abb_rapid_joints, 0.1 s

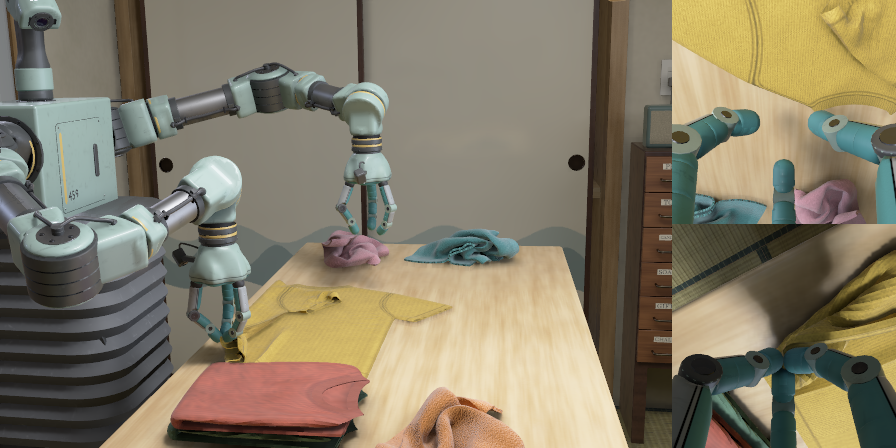R joints 66 43 -66 118 -150 131 167, 433 -204 868, 0 0 -100, 82 57 0, 2, tips 0 -10 143, 8 4 142, -8 4 142. L joints 106 27 -112 71 -102 97 -140, 606 201 960, 1 0 -100, -87 -50 -1, 42, tips 0 29 146, 25 -14 146, -25 -15 146. Torso joints 325. Base. Camera 850 -1367 1290, -19 96 -20, 98 19 -3
T_ROB_R: MoveAbsJ [66.0,43.3,-65.8,118.0,-150.3,131.2,167.0], vmax, fine, tool0;
T_ROB_R: g_MoveTo 2.1;
T_ROB_R: Set_thumb [0.0,-9.7,143.2];
T_ROB_R: Set_index [7.8,4.1,142.5];
T_ROB_R: Set_middle [-7.8,3.9,142.3];
T_ROB_L: MoveAbsJ [106.0,26.8,-112.1,71.0,-101.7,97.1,-139.6], vmax, fine, tool0;
T_ROB_L: g_MoveTo 42.4;
T_ROB_L: Set_thumb [0.0,29.0,146.0];
T_ROB_L: Set_index [25.4,-14.3,146.3];
T_ROB_L: Set_middle [-25.4,-14.8,146.3];
Set_torso [324.8];
Set_base [0.0,0.0,0.0];

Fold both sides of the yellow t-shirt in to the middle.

T_ROB_R: MoveAbsJ [65.8,43.5,-65.7,119.1,-150.3,131.5,167.7], vmax, fine, tool0;
T_ROB_R: g_MoveTo 6.8;
T_ROB_R: Set_thumb [0.0,5.1,134.6];
T_ROB_R: Set_index [-12.2,-6.6,128.1];
T_ROB_R: Set_middle [13.2,-7.1,127.2];
T_ROB_L: MoveAbsJ [106.1,26.8,-112.1,71.1,-101.7,97.1,-139.6], vmax, fine, tool0;
T_ROB_L: g_MoveTo 42.6;
T_ROB_L: Set_thumb [0.0,28.8,145.9];
T_ROB_L: Set_index [26.6,-15.0,146.1];
T_ROB_L: Set_middle [-25.5,-14.8,146.2];
Set_base [0.0,0.2,0.0];
